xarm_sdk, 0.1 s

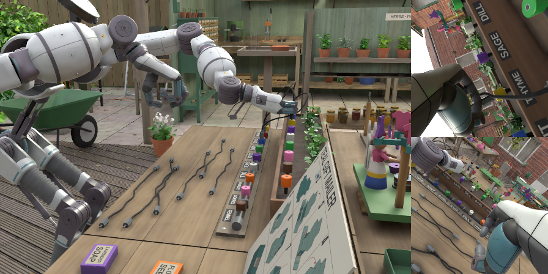R 653 -369 237, 0 -1 -100, 99 16 0, 9, tips 24 37 133, 26 80 135, 8 54 93. L 1031 -2 173, 76 61 -21, -62 78 0, 0, tips 24 -51 132, 28 -64 134, 9 -54 86. Base. Camera 1034 -1515 499, -21 94 -28, 98 22 -1
right.set_servo_cartesian([653.4, -368.8, 237.4, 180.0, 0.4, 99.5])
right.set_gripper_position(65)
right.move_thumb(24.3, 37.4, 132.9)
right.move_index(26.3, 79.7, 135.1)
right.move_middle(8.2, 54.1, 93.2)
left.set_servo_cartesian([1030.7, -2.2, 172.7, 180.0, 77.9, -141.4])
left.set_gripper_position(0)
left.move_thumb(24.1, -50.5, 132.1)
left.move_index(28.5, -63.9, 133.9)
left.move_middle(9.0, -53.9, 85.7)
base.move(0.0, 0.0, 0.0)

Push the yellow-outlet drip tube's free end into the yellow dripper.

right.set_servo_cartesian([653.2, -369.2, 236.6, 180.0, 0.4, 99.5])
right.set_gripper_position(64)
right.move_thumb(24.3, 37.5, 132.9)
right.move_index(26.3, 79.5, 135.1)
right.move_middle(8.0, 54.3, 93.4)
left.set_servo_cartesian([1032.1, -0.7, 162.1, 179.2, 77.9, -142.3])
left.set_gripper_position(2)
left.move_thumb(29.1, -76.0, 115.1)
left.move_index(33.4, -40.1, 116.6)
left.move_middle(9.0, -54.0, 81.7)
base.move(-0.1, 0.0, 0.0)
